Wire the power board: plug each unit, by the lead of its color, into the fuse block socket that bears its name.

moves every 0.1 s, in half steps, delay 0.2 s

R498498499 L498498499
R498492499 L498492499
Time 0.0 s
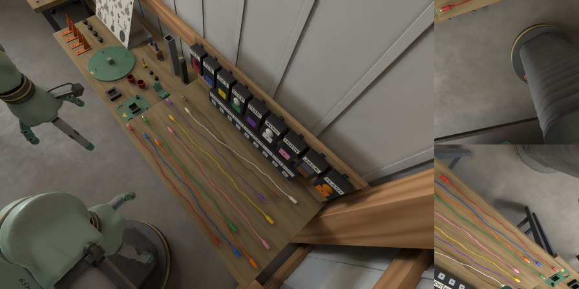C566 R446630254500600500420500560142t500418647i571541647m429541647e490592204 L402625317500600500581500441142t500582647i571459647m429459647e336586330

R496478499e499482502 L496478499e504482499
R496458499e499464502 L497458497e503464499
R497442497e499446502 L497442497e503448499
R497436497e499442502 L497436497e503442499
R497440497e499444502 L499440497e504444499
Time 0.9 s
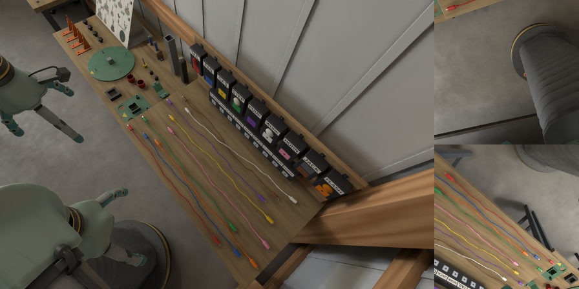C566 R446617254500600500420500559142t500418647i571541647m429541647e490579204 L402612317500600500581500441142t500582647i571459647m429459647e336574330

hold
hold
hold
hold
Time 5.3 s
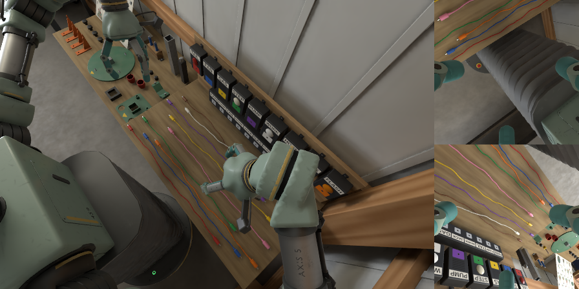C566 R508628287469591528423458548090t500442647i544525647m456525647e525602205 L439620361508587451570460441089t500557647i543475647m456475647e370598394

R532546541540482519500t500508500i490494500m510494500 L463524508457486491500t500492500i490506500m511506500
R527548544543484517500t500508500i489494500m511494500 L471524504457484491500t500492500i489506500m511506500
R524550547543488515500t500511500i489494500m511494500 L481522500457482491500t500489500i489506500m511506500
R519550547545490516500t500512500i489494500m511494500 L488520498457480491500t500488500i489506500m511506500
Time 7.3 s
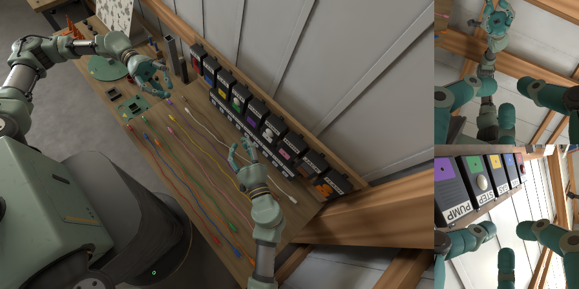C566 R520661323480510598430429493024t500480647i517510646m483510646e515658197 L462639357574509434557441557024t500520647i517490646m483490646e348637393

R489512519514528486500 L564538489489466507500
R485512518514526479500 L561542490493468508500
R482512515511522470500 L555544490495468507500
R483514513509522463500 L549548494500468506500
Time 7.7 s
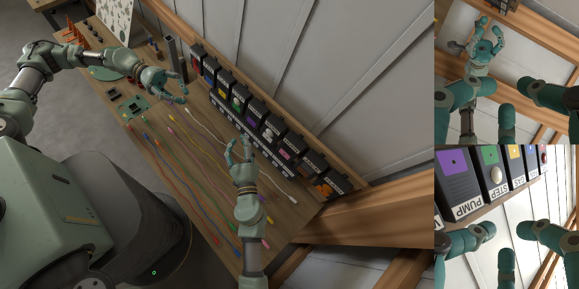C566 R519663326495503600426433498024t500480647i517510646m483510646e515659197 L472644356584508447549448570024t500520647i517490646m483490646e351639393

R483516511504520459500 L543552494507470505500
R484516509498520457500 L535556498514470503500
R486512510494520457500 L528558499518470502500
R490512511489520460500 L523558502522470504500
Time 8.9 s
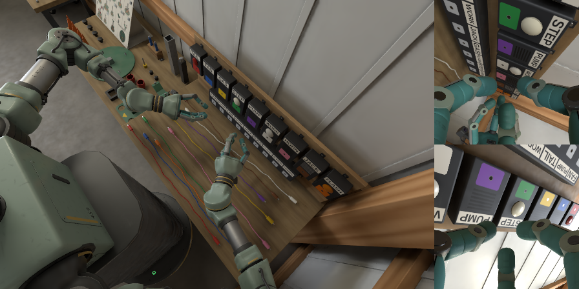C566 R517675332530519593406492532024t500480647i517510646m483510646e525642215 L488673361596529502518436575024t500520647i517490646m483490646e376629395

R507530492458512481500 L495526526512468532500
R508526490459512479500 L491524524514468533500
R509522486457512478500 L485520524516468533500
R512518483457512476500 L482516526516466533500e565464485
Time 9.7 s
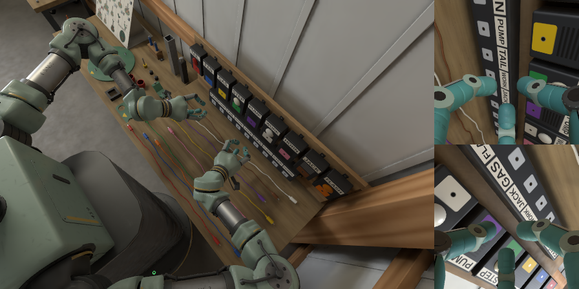C566 R522685328551548571414534539024t500480647i517510646m483510646e527630231 L484681372572556542514430570024t500520647i517490646m483490646e396618391

R516500472460510475500e496472547 L459498532526470522500
R516498467461510473500e498470542 L453494530527472520500
R515494463463510474500e493476542 L448492526527476518500
R512492460463508474500 L446490521528480516500
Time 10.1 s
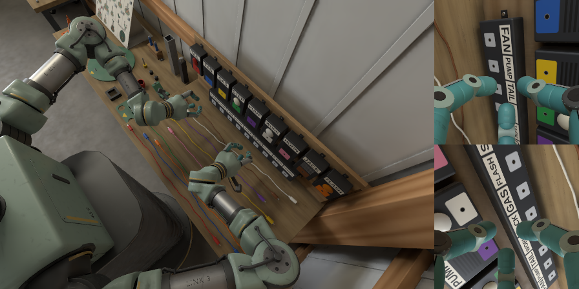C566 R525686323562554556423554533024t500480647i517510646m483510646e526626238 L477682378555557561513422562024t500520647i517490646m483490646e402616389

R510488459463508472500 L441488515527484514500
R507488456463506472500 L439484510526488511500
R504484453463504472500 L437482503524494511500
R501482449464502475500 L439480499522498510500
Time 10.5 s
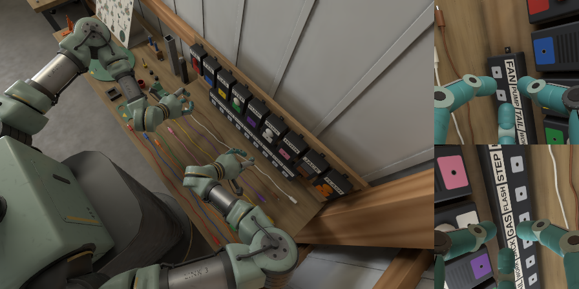C566 R528685316573554542434572523024t500480647i517510646m483510646e526622243 L467680382544551574514415551024t500520647i517490646m483490646e406616387

R497480448464498475500 L439480493518502509500
R493476449468496476500 L440482489514504507500
R488476449470494477500 L457488491
R484476450471492479500 L477492494
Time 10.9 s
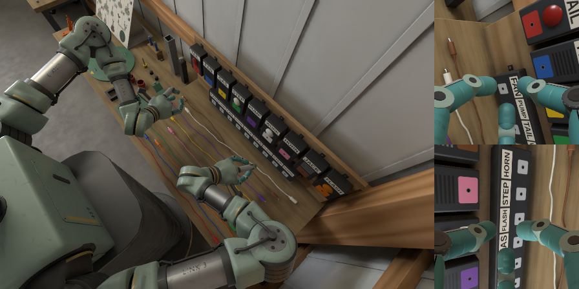C566 R529682307581550532446584506024t500480647i517510646m483510646e525620245 L457677381541545579519411541024t500520647i517490646m483490646e405614387

R481476451473490482500 L491496497502500501500
R482478455476490485500
R486484467484492490500
hold
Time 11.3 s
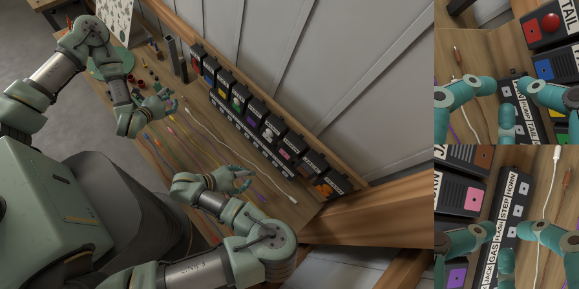C566 R526678299585545529456589490024t500480647i517510646m483510646e525617246 L454677381542544580520410539024t500520647i517490646m483490646e405614388

hold
hold
hold
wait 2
R493496495 L496496494
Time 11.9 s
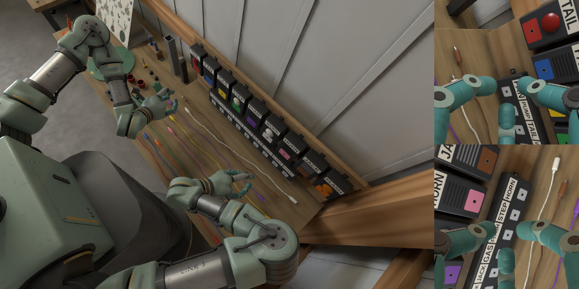C566 R526677297585544529458590486024t500480647i517510646m483510646e525616245 L454677381542544580520410539024t500520647i517490646m483490646e405614388

hold
hold
R496496499 L497496497
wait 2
R517520500496504511500t500505500i496498500m504498500 L501500498498496499500
R540546501494508523500 L506506500496490499500
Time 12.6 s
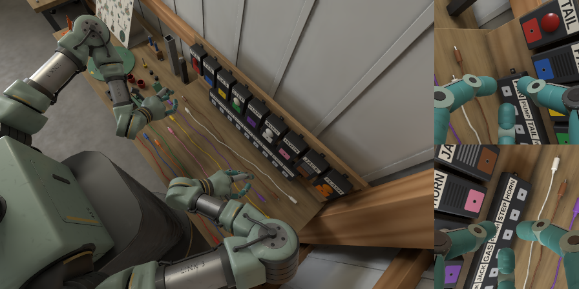C566 R525677297585544529458590486024t500480647i517510646m483510646e525616245 L454677381542544580520410539024t500520647i517490646m483490646e405613388

R566570506492510535500t500505500e514514437 L512510502494484500500
R580582509492508542500t500505500i496498500m504498500 L516514503494480500500
R588584515490508545500t500505500i496498500m504498500 L518516504492478499500
R592582516490508547500t500505500i496498500m504498500 L520518505492478499500
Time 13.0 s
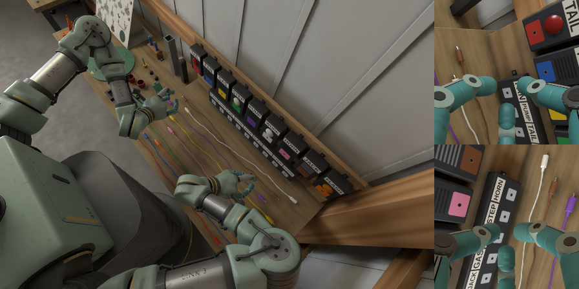C566 R533685298580556523446583485015t500485647i514508646m486508646e527618237 L455678381537546581518411542024t500520647i517490646m483490646e408614386

R596576522489510549500t500506500i496498500m504498500 L520518505492478499500
R599572525490510547500t500506500i496498500m504498500 L519518507492478499500
R594566529493508542500t500505500i496498500m504498500 L517518506492476499500
R585564530494506536500i496497500m504497500 L517520506490476499500
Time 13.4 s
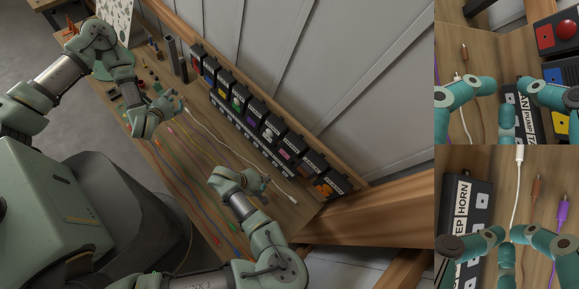C566 R549700300563577513425564484004t500492647i509506647m491506647e527620233 L459681383527549583511413548024t500520647i517490646m483490646e413615384

R570562529498504525500i495497500m505497500 L518520504490476499500
R553564530t500506497i495496497m505496497 L518520502490476499500
R532560522i494496496m506496496 L518518502492476499500
R517552512t500505498i495497497m505497497 L516520502492478499500
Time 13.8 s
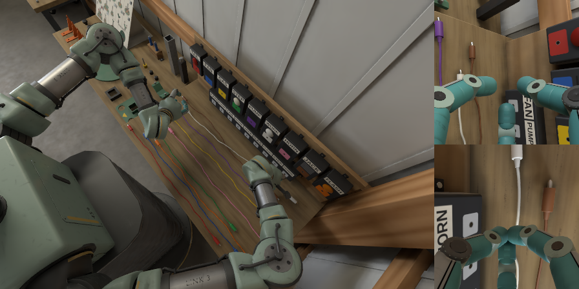C566 R562712305547588508413547485000t500493648i507504648m493504648e526627240 L462685384515554583504416554024t500520647i517490646m483490646e417616381

R505536504t500506497i494496497m506496497 L516520502492478499500
R496520499 L516520502490478499500
R483508488 L516520502490476499500
R470502477 L516522502490476499500
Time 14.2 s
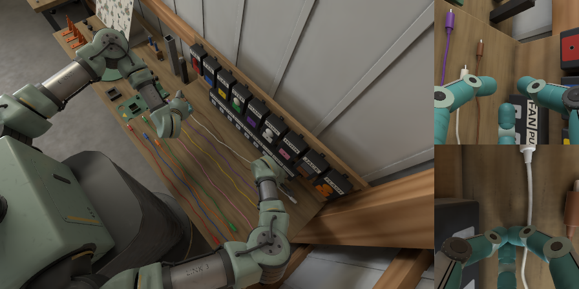C566 R566721308546588508413547485000t500494648i507504647m493504647e525632243 L465689384504558582496419558024t500520647i517490646m483490646e421619379

R464502470t500505497i495498497m505498497 L517522500490476499500
R467500473t500514493i487493491m514493491 L517522500492478499500
R475500480t500529481i470483473m530483473 L517520500492478499500
R484496486t500534475i465480464m536480464 L517522500492478499500
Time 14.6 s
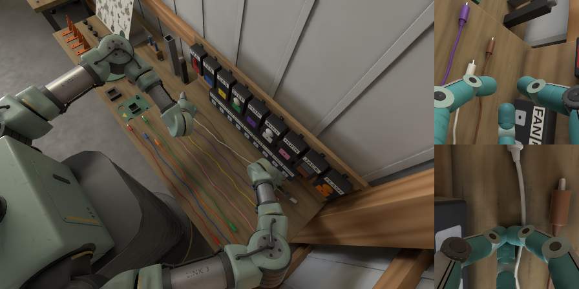C566 R562721305546588509413547485000t500493648i506503647m493503647e526632239 L468693385493562578487422561024t500520647i517490646m483490646e424622376

R487476489498502499500t500523483i474485476m526485476 L517522500490476499500
R489456490498506499500t500501495i494496493m506496493e504468501 L516522502490476499500
R498450489498516495500t500486500i510505500m490505500 L515520501492478497500
R505458487498530493500t500485500i512506501m488506501 L512520502492478497500
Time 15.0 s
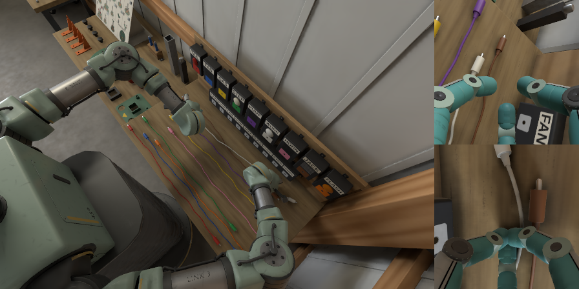C566 R560720302546588508413547485000t500495647i505504646m495504646e526630237 L471698385483566573478425563024t500520647i517490646m483490646e427625373

R510472484497540490500m490506502 L508520503492480497500
R512480483497546490500 L505520504492480499500
R514482484495546490500 L501518504494482500500
R516482485496546488500 L498518506494484500500
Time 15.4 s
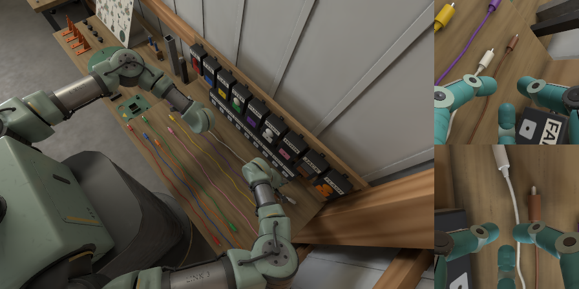C566 R561714300550586499414550499022t500481646i516509646m484509646e526626241 L473702385475570567469428563024t500520647i517490646m483490646e430629370

R514486484496544488500 L495520507494484498500
R514490484497540490500 L493520508494484498500
R512496483497538490500 L493520508494484498500
R514500486496534492500 L491520507494484500500
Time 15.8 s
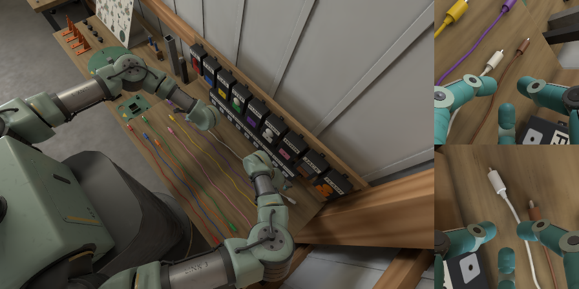C566 R564712297553583484420556521024t500480646i517510646m483510646e524625247 L473706386468572562463431562024t500520647i517490646m483490646e431632368

R514504486497534490500 L491520507494484500500
R514504486499532491500 L490520509494484498500
R512506485499534491500 L491518507494486498500
R512506485498532493500 L491516507494488498500
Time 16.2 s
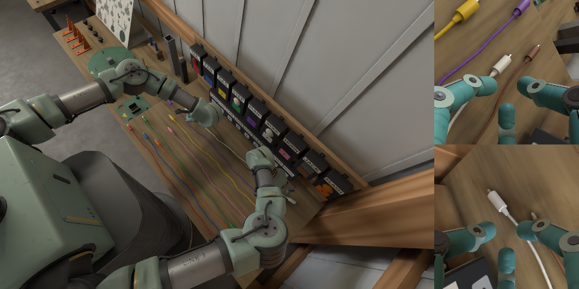C566 R567712294553580471428560535024t500480646i517510646m483510646e523628252 L472709387463574556457433560024t500520647i517490646m483490646e431635367

R511504487496528492500 L492512506496490499500
R508502488498524495500 L494510504496492499500
L495506502498494499500
hold
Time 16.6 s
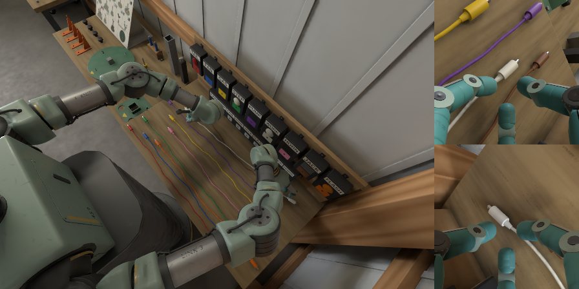C566 R569713292550577461438563547024t500480646i517510646m483510646e520631257 L471713389460576551452435559024t500520647i517490646m483490646e431637367

hold
hold
hold
hold
R498496499 L498496499
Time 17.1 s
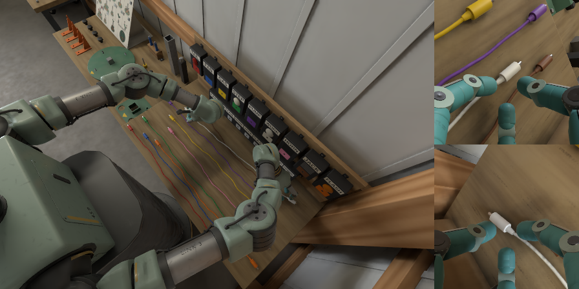C566 R570714291549577459441564549024t500480646i517510646m483510646e520631258 L471714389459577549451436559024t500520647i517490646m483490646e431638366

R500496500
hold
hold
hold
R506504494501494498500 L488506510500502500500
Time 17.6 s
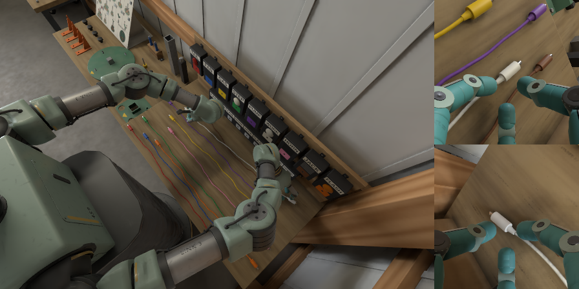C566 R570714291549577459441564549024t500480646i517510646m483510646e520632258 L471714389459577549451436559024t500520647i517490646m483490646e431638366

R515514488501488498500 L481516519500504500500
R522522485500482500500 L473526527500506500500
R524524485500480500500 L473528527500506500500
R524522485500482500500 L477524524
R520520486500486500500 L481520519
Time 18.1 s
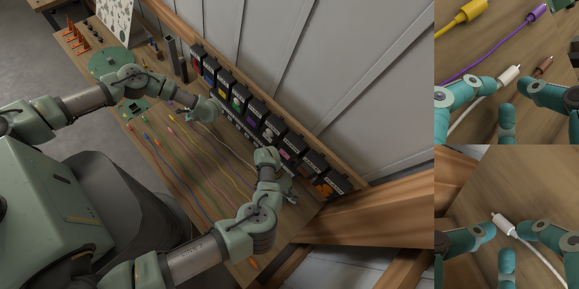C566 R573717290552577462438564545024t500480646i517510646m483510646e521634255 L468717392460576550452436560024t500520647i517490646m483490646e428640369

R514520490 L485518512
R509518493 L489516507
R504512495 L492510504
Rm499502501 Li501498501m499498501
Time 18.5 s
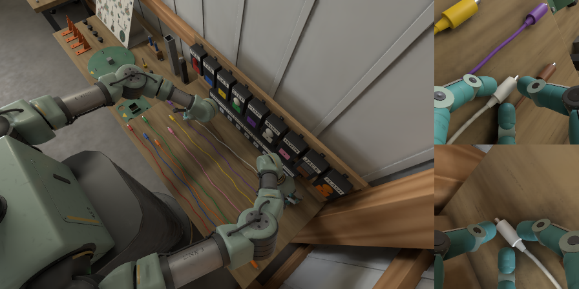C566 R577720288554577466435564541024t500480646i517510646m483510646e521636253 L466720395460576551453435560024t500520647i517491646m483491646e426642370

R499508497i501503502
Rt500503501i498501502m502501502 Lt500496500i499499502m502499502
Rt500504500i497501501m502501501 Lt500495500i498499502m502499502
Rt500505500i496501501m503501501 L496506499t500495500i497499501m503499501
